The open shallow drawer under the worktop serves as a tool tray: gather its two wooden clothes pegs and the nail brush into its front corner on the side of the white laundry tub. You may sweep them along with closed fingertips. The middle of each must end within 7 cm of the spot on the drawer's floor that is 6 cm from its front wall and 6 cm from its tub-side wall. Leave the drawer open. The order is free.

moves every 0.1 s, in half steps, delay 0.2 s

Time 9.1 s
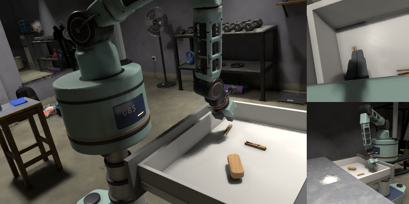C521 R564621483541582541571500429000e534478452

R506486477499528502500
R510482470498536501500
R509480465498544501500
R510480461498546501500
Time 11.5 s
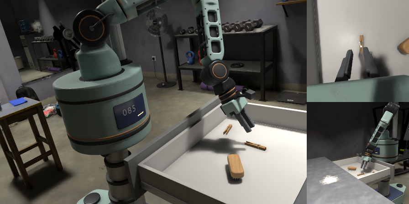C521 R572617446540586467436501423024e541483514

R500516494500522500500
hold
hold
hold
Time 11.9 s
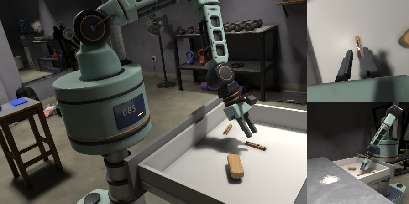C521 R572620445534586462425500434024e542488518

hold
R506510491e504516499
R513524483e508536500
R516538478e511554497
R516544479500498500500e510562501
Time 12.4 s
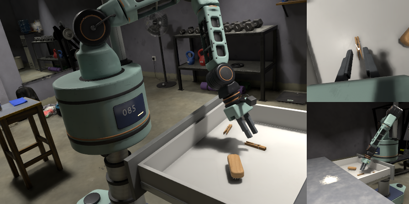C521 R572620444534586461425500434024e542490518

R510542486e507556506
R506534493e503550511
R503522497e501532511
R501510498500500500500e500518506
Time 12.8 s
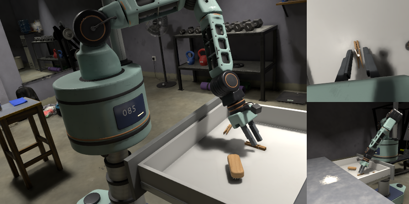C521 R574627441534586462425500434024e543500518

Re501508504
hold
hold
R499500502
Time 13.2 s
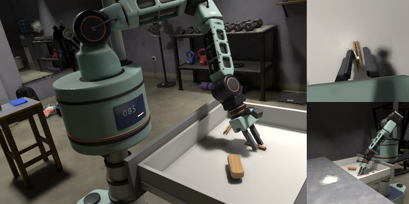C521 R575629440534586462425500433024e543502519

R499500502500500500476
hold
hold
hold
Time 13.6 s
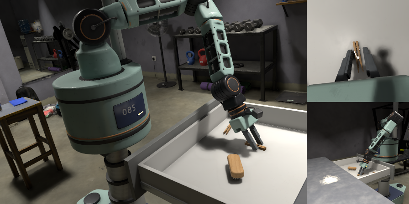C521 R575629441534586462425500433024e543502519

hold
hold
R499488504500498500500
R500468515500494500500e490480522
R499452543500486500500e475480562
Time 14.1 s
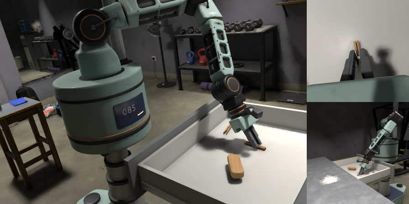C521 R575629441534586462425500433011e543502519

R497450582500480500500e458482603
R495462617500474500500e446490622
R495480633500470500500e444492615
R494504629500472500500e454496587
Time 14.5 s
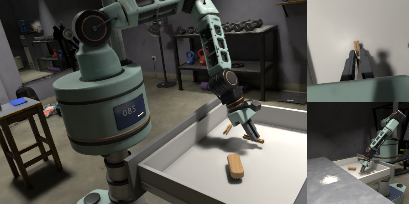C521 R575623449537586465431500428011e538498532

R496526609500474500500e471500552
R496538578500480500500e486512527
R498544545
R498536522500492500500
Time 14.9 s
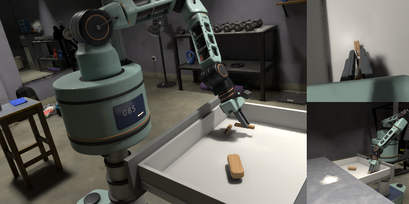C521 R574624469542586471443500418011e532499544

R500524508
hold
hold
hold
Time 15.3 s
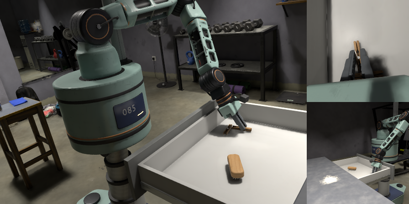C521 R574629473543586472447500415011e532503545

hold
R500498500500500500513
hold
hold
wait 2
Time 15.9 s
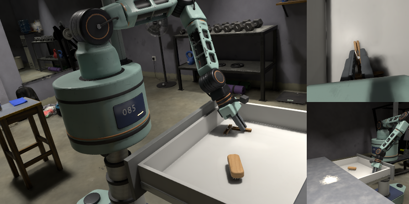C521 R574629473544586473447500415022e532503545

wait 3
R497482497500506500500
R494466490500512500500
R485452473502524501500e498450491
R475448454501536502500e499452487
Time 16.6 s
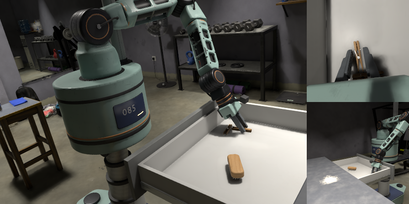C521 R574628472543586472446500416024e532500544

R467452439501544502500e502460484
R463456430501550502500e507462475
R458462424501552502500e511466468
R457464420501552502500e515466459
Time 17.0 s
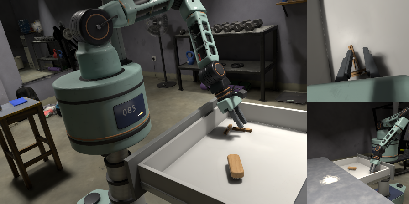C521 R570620465536586465431500428024e532493542

R455466420502552501500e520460443
R457470420502550501500e523450423
R455474422502550501500e525444407
R455474422501550502500e523444399
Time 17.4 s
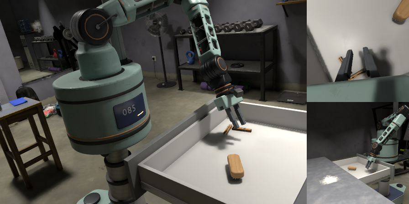C521 R563615453524587457413500451024e535487534

R455474422502552501500e520442389
R455478422502552501500e516444380
R455480422502552501500
R457484422504550501500
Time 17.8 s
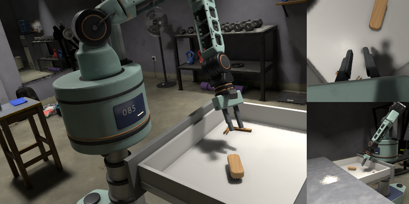C521 R556611440511588453403500478024e539478517

R462490434504544501500
R469496446502536501500
R482498466502522501500
R490500483
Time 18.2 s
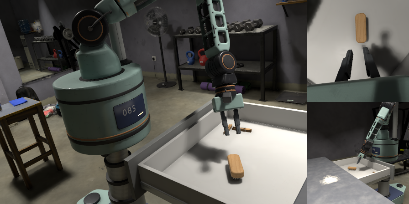C521 R549609428498588453400500504024e539472498

hold
hold
hold
R497508487500500500527
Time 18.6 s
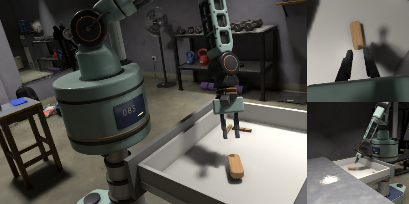C521 R547609425495589454401500512024e539471494

R497516472
R494526459504500499500
R496532455506500500500
R494538455509500498500
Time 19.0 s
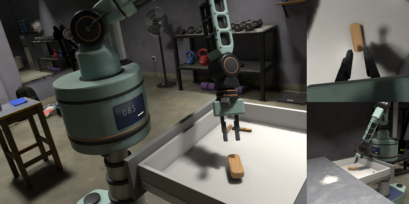C521 R547611422495589455401500512024e540473491

R494542459509500498500
R494548467
R496552478506500500500
R499548487
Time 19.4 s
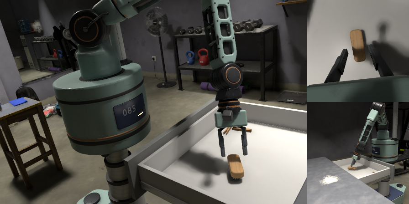C521 R546618415495591459401500512051e541477480

R500540494
R499526498
hold
hold
